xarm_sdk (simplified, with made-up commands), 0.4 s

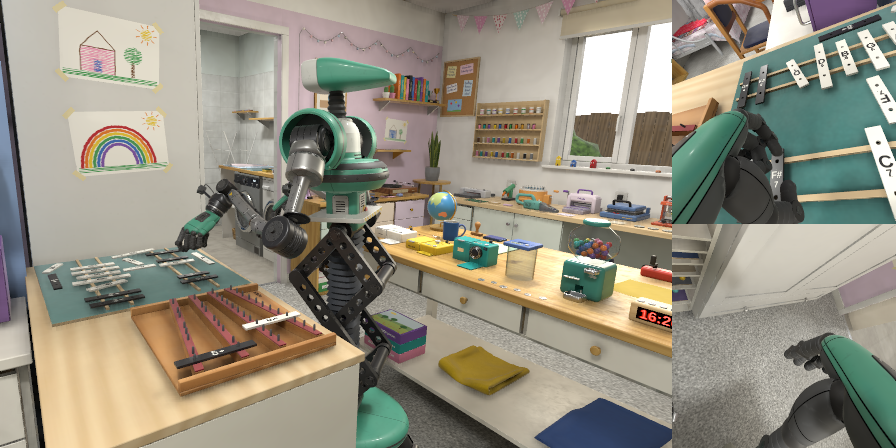R 316 -242 64, -24 -14 -96, 97 1 -24, 96, tips 15 -12 123, 21 106 124, 4 106 125, -13 107 122, -28 104 102. L 379 306 79, 20 -4 -98, -24 -97 -1, 16, tips 17 -25 106, 17 -69 108, 6 -43 74, -10 -40 66, -21 -39 60. Base. Camera -434 1376 442, 30 -93 -20, -95 -31 3
right.set_servo_cartesian([316.1, -241.9, 64.1, -166.0, 7.7, 92.7])
right.set_gripper_position(850)
right.move_thumb(15.0, -12.1, 123.1)
right.move_index(21.1, 105.7, 124.2)
right.move_middle(4.0, 106.3, 125.3)
right.move_ring(-12.5, 106.7, 121.6)
right.move_little(-28.1, 104.4, 102.2)
left.set_servo_cartesian([379.4, 306.2, 78.6, -179.6, -11.9, -14.1])
left.set_gripper_position(143)
left.move_thumb(17.1, -25.1, 106.5)
left.move_index(17.2, -69.2, 107.6)
left.move_middle(6.1, -43.4, 74.1)
left.move_ring(-9.8, -40.4, 66.0)
left.move_little(-21.5, -39.1, 59.7)
base.move(0.0, 0.0, 0.0)

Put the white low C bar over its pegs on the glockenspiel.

right.set_servo_cartesian([315.9, -241.9, 64.0, -165.9, 7.7, 92.7])
right.move_thumb(14.9, -12.0, 123.1)
left.set_servo_cartesian([407.6, 210.9, 73.9, -180.0, -12.4, -25.5])
left.set_gripper_position(142)
left.move_thumb(17.2, -25.5, 106.9)
left.move_index(17.2, -68.6, 107.5)
left.move_middle(6.1, -43.6, 74.0)
left.move_ring(-9.9, -40.4, 65.5)
left.move_little(-21.3, -39.1, 59.7)
base.move(0.1, 0.0, 0.0)
